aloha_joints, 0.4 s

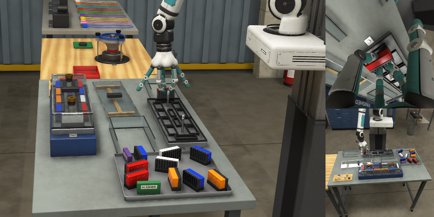R joints 27 43 116 10 29 -131, 447 -170 923, -7 13 -99, -9 99 14, 23, tips 0 -21 147, 96 -31 143, 11 15 146, -12 15 146, -99 -32 140. Torso joints 836. Base. Camera 696 1819 1583, -11 -93 -35, -99 10 5
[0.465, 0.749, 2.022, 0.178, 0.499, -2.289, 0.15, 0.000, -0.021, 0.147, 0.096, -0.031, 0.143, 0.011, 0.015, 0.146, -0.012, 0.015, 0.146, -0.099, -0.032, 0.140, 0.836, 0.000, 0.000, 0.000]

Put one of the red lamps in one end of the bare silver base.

[0.461, 0.766, 2.013, 0.178, 0.489, -2.297, 0.06, 0.000, -0.002, 0.136, 0.096, -0.031, 0.143, 0.008, 0.001, 0.138, -0.009, 0.001, 0.138, -0.100, -0.032, 0.141, 0.836, 0.000, 0.000, 0.000]
